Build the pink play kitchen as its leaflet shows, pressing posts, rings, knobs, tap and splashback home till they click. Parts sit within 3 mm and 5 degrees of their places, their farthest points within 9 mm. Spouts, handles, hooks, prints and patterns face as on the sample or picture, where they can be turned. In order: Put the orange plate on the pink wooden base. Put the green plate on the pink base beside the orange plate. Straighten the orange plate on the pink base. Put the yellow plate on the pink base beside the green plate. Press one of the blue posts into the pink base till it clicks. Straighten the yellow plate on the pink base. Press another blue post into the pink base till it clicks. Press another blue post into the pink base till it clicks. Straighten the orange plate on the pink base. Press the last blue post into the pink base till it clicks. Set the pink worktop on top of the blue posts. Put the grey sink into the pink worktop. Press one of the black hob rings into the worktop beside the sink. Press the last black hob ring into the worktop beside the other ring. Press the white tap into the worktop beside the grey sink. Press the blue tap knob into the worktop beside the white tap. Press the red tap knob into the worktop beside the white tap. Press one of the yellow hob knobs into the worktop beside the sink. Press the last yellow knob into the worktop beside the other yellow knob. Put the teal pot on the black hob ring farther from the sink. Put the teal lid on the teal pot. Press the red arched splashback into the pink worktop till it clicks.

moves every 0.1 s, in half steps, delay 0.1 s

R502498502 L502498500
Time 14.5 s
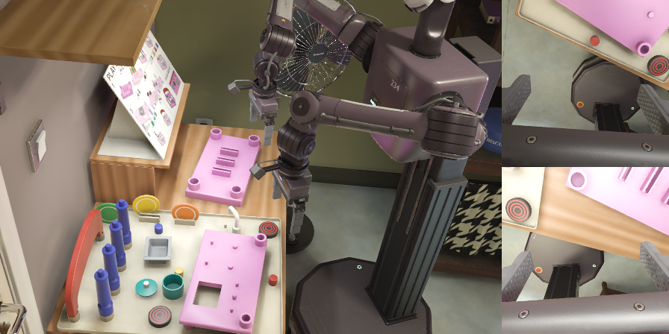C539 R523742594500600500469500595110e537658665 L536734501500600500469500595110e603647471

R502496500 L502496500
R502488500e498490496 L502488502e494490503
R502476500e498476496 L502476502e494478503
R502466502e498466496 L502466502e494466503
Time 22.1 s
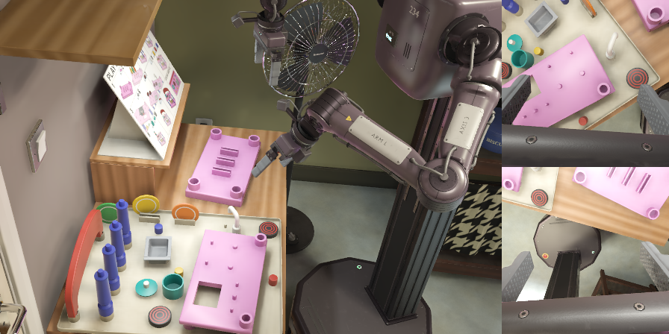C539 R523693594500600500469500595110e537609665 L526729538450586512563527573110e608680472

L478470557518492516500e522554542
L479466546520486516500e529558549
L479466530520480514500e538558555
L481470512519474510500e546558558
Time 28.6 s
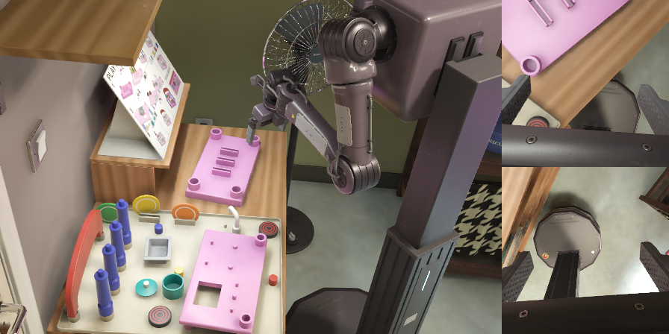C539 R600693657500600500585500553110e672609660 L528751602491597521581495558110e575707511

L426534447492466497500
L426534447493464495500
L426534445493464495500
L428534445493466495500
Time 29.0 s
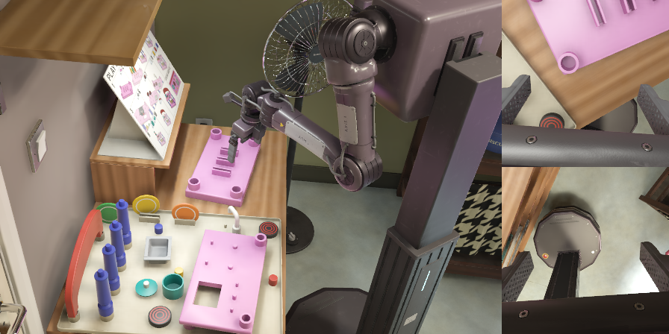C539 R600693657500600500585500553110e672609660 L511760590490599512562497579110e577708517

L428534445493466495460
L428534443495466494460
L428532439495466494460
L428532439495466494500
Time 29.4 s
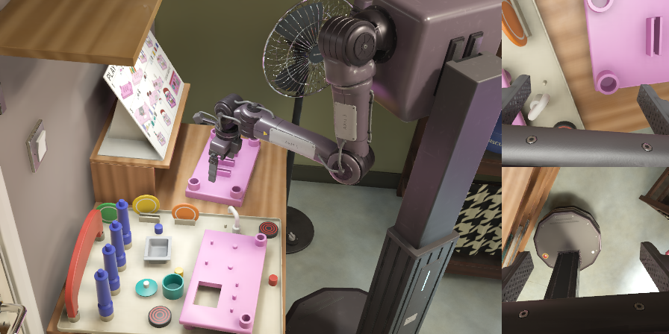C539 R600693657500600500585500553110e672609660 L497767580493600506542498591110e574710525

L428532439495466494500
L434530442497468494460
L442526447497470494460
L458518462498478496464
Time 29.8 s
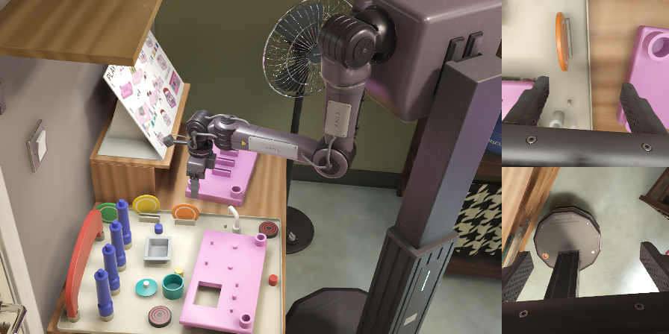C539 R600693657500600500585500553110e672609660 L480774567497600501517499599073e565712532

L474510477500488498500
L489504487500494500500
hold
hold
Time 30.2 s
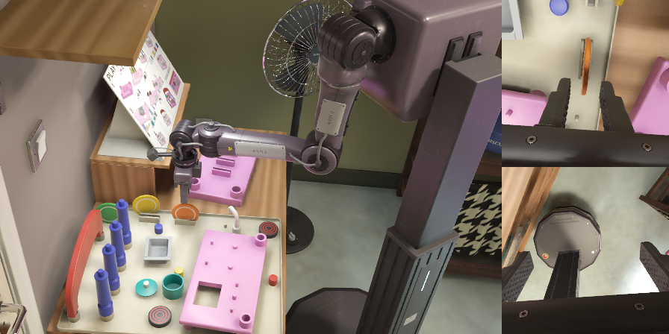C539 R600693657500600500585500553110e672609660 L472778559500600501502499600030e558712535

hold
hold
L500498498
L500506498
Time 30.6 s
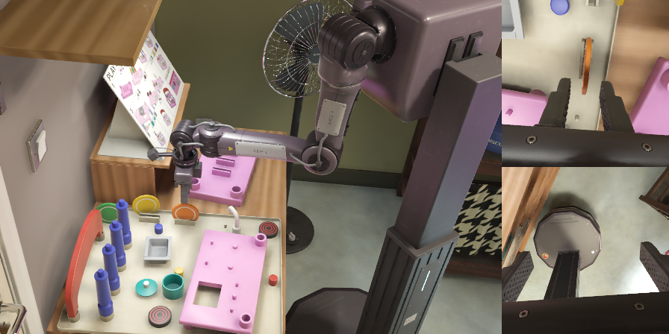C539 R600693657500600500585500553110e672609660 L472778559500600500502500600030e559712534

L502522500500502500500
L502538502
L500552500
L500550500
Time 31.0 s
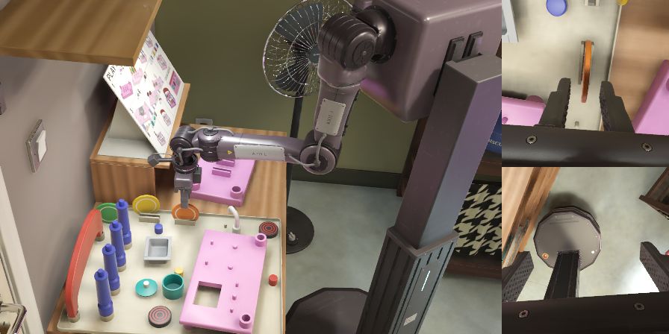C539 R600693657500600500585500553110e672609660 L472785560500600500503500600030e558712535

L502536498
L502518498
L502506498
hold
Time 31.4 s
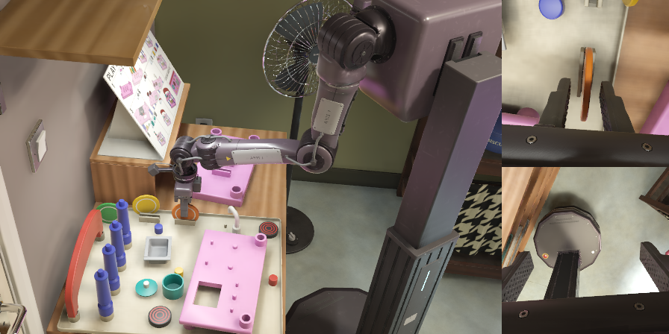C539 R600693657500600500585500553110e672609660 L472792560500600500503500600030e556712535

hold
L502498500500500500470
hold
hold
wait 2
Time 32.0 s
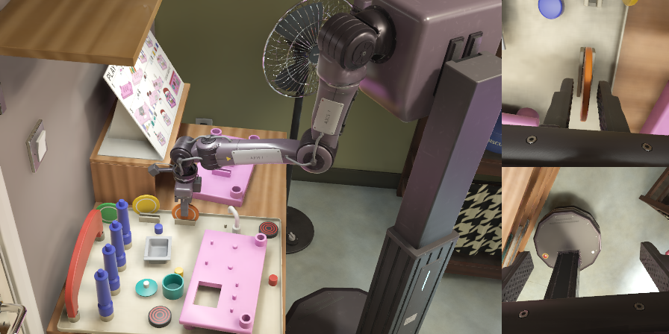C539 R600693657500600500585500553110e672609660 L472792560500600500503500600024e556712535

hold
hold
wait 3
L502482498
L502466500
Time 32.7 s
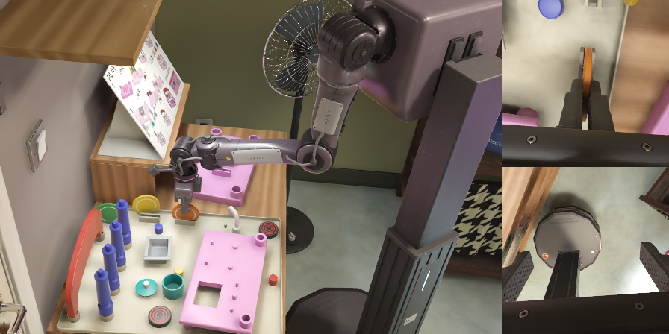C539 R600693657500600500585500553110e672609660 L472792560500600500503500600005e556712535

L505464508
L512468519500502500500
L523468544500504500500
L531468567498504498500
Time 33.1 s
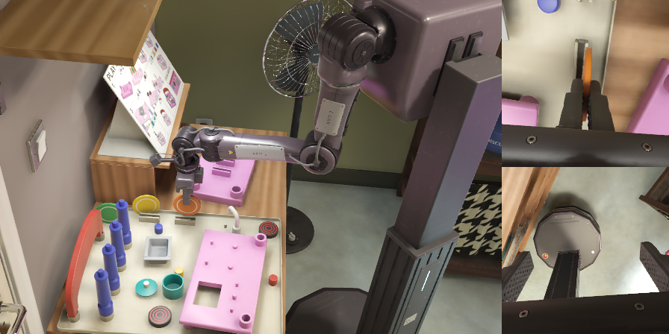C539 R600693657500600500585500553110e672609660 L474784563500600500504500600005e558712535

L538468583498504498500
L543470588498506500500
L543474590498506502500
L541478592498504502500
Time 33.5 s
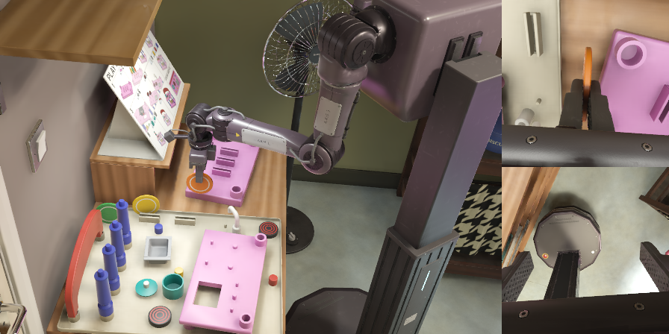C539 R600693657500600500585500553110e672609660 L481778579500600498507502600005e558712534

L540484595498504504500
L538488595501506506500
L538492595503506506500
L538496597503506506500
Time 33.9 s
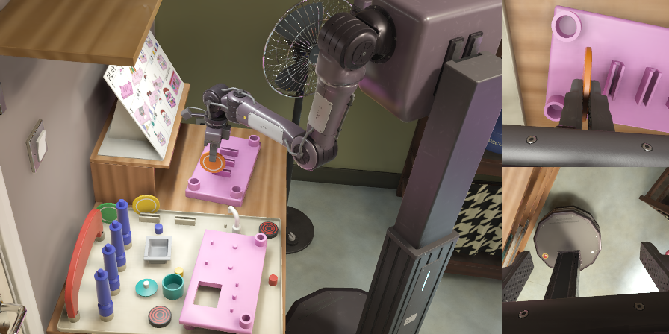C539 R600693657500600500585500553110e672609660 L490775603496600497511503599005e554711537

L536498599503506508500
L534500599505506508500
L531500591505508508500
L528500582505508508500
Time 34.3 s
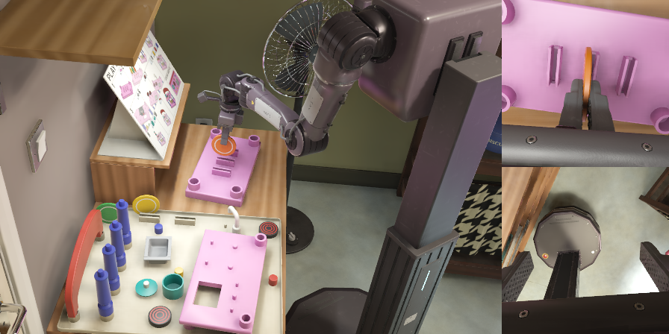C539 R600693657500600500585500553110e672609660 L498775625491600499516502599005e549710547

L520502560507506505500
L512500537504504502500
L506500516502502500500
hold
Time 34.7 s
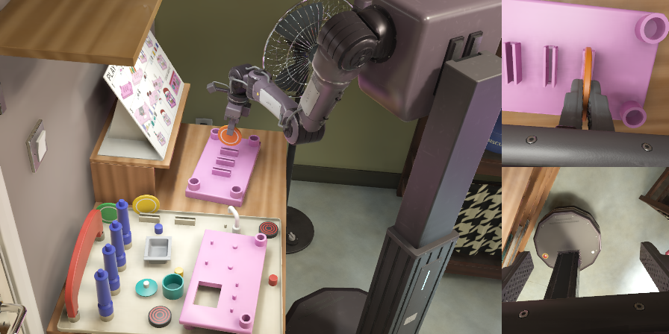C539 R600693658500600500585500553110e672609660 L502775637487599502520500598005e548707555

hold
hold
L502508498
L504520498
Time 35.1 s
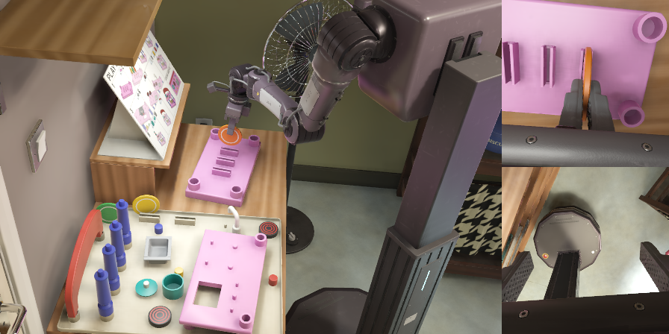C539 R600693657500600500585500553110e672609660 L502776637488599502520500598005e548707555

L502526498
L500526496
L500526496
L502524498
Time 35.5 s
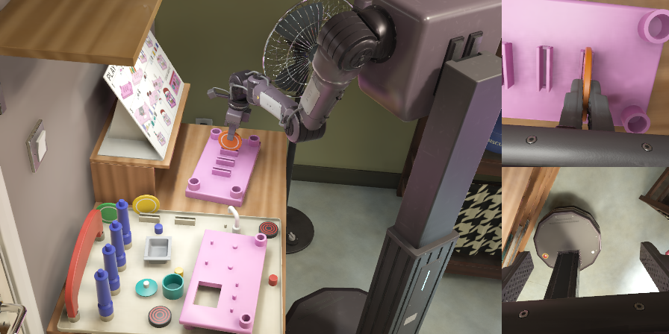C539 R600693657500600500585500553110e672609660 L502782637488599502520500598005e549707557

L502518498
L500512498
hold
L500502498
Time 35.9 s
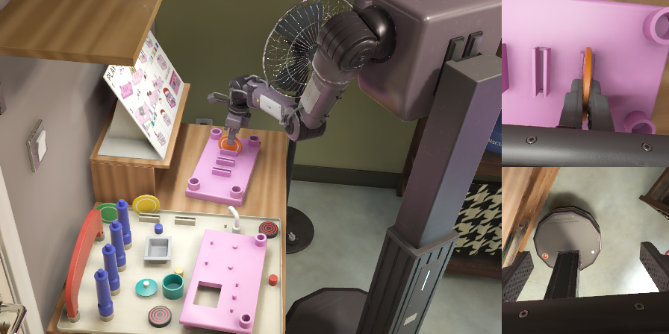C539 R600693657500600500585500553110e672609660 L502786637488599502520500598005e549706558

hold
hold
L500500498
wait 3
L500500498500500500510
L500500498500500500506
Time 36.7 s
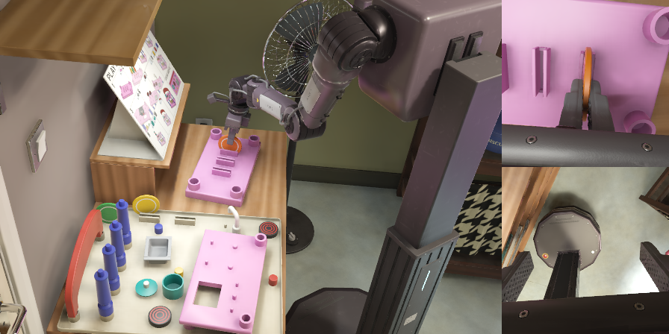C539 R600693657500600500585500553110e672609660 L502786637488599502520500598005e549706558

hold
hold
hold
hold
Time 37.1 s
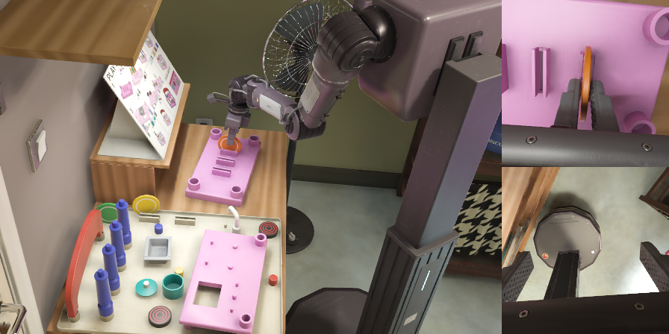C539 R600693657500600500585500553110e672609660 L502786637488599502520501598011e549706558

L502490498
L502474498
L500462496502502502500
L500456496
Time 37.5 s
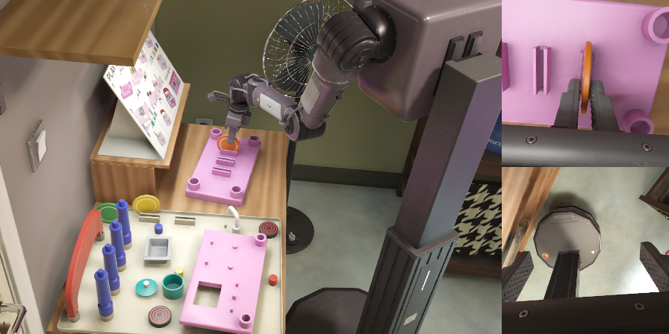C539 R600693657500600500585500553110e672609660 L503784637488599502520500598011e549707557

L497460486
L489474467502498504500
L480490442505494508500
L471498416505494512500
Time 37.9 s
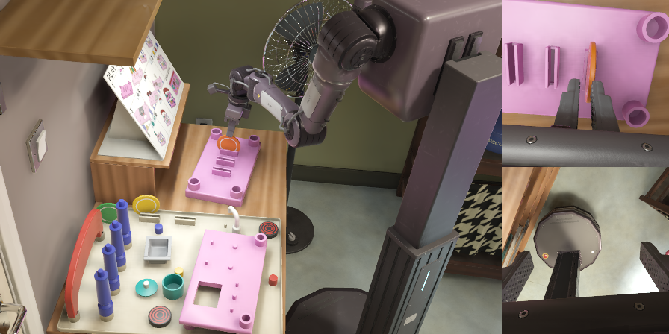C539 R600693657500600500585500553110e672609660 L502776635486599503520499598011e549708552

L466500401505494514500
L463502395506492516500
L459504396506492516500
L456504400506494518500
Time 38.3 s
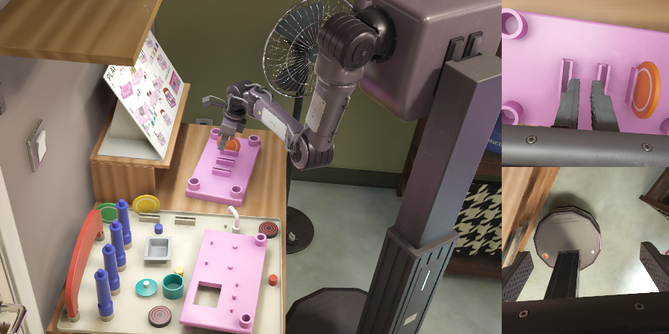C539 R600693657500600500585500553110e672609660 L494775614476597507515497599011e553711533

L450504401504494520519
L446502401502492520500
L442502405502492518500
L436502408500492518500
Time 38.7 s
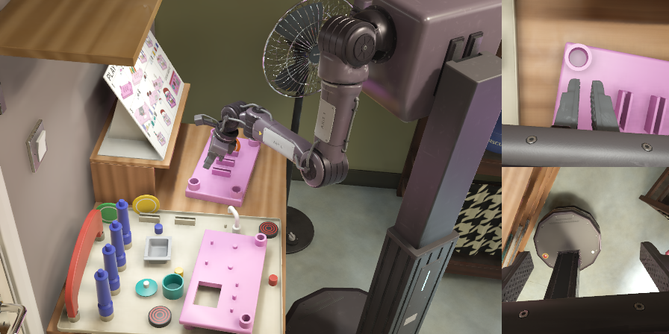C539 R600693657500600500585500553110e672609660 L483776592462592508510495599015e558710517

L431502410500492518500e496490464
L427502415498494518500e491490471
L422502419498494516500e486494483
L414502428497492514500
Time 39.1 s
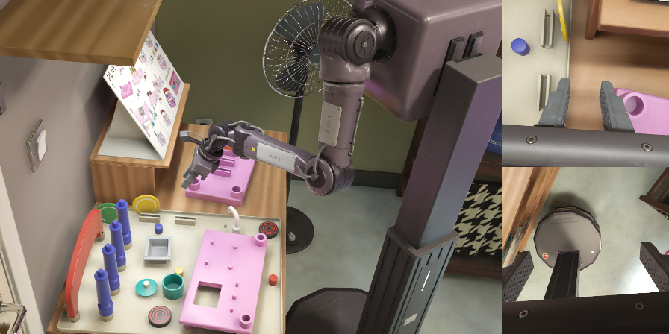C539 R600693657500600500585500553110e672609660 L468777572450586506506497600030e560708509

L408506441497492510500
L401508456499492508500
L398510468499490506500
L405512479498490502500
